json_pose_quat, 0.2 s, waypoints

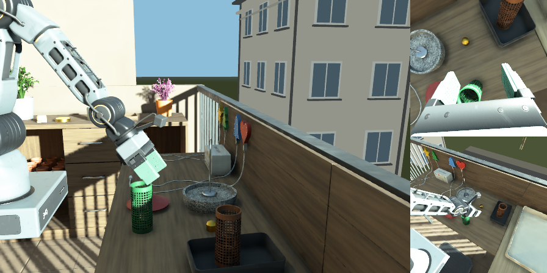R 467 -96 181, 59 -14 -80, -22 -97 0, 78. Camera 474 -942 456, 14 97 -22, 99 -14 1
{"arm": {"position": [0.467, -0.096, 0.181], "rotation": [0.038, 0.941, -0.106, 0.318], "gripper": 0.078}}

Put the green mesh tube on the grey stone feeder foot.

{"arm": {"position": [0.436, -0.059, 0.171], "rotation": [0.026, 0.946, -0.073, 0.315]}}
